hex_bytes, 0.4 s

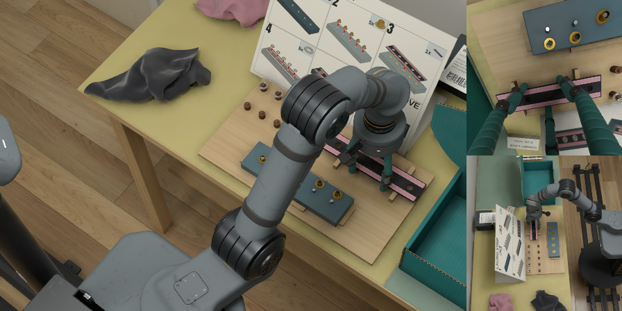R 177 1474 798, 1 100 0, -99 1 12, 73. Camera 2362, -7 86 50, 100 8 0

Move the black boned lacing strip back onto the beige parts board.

8017FE8098068058024FD
